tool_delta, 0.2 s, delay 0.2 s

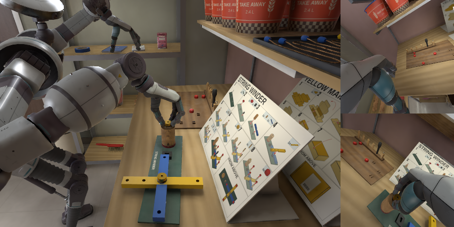R -21 389 674, 1 100 1, 97 -1 23, 16, tips 21 40 153, 34 76 154, 9 78 154. L -248 203 1147, 0 100 0, -91 0 -41, 119, tips 21 14 152, 30 -130 154, 6 -130 154. Camera 1406, -1 47 88, 100 2 0

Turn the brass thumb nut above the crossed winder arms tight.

R500500500500500523485t502520493i498489497m499489496 L500500500
